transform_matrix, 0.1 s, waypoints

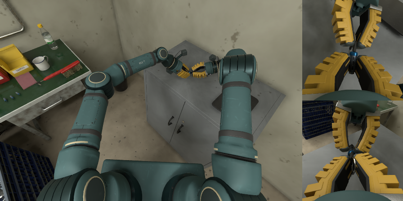R 665 -217 80, 2 91 -41, 94 12 32, 2. L 662 -174 76, -1 -82 -58, -100 2 -1, 10. Camera 81 3 641, 56 2 -83, 4 -100 0
right matrix: -0.337 0.941 0.021 0.665 0.396 0.122 0.910 -0.217 0.854 0.315 -0.413 0.080; gripper: 0.002
left matrix: -0.015 -1.000 -0.010 0.662 -0.578 0.017 -0.816 -0.174 0.816 -0.007 -0.578 0.076; gripper: 0.010

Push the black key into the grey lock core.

right matrix: -0.337 0.941 0.020 0.665 0.390 0.120 0.913 -0.217 0.857 0.315 -0.408 0.080; gripper: 0.000
left matrix: -0.016 -1.000 -0.010 0.662 -0.579 0.017 -0.815 -0.174 0.815 -0.007 -0.579 0.077; gripper: 0.025
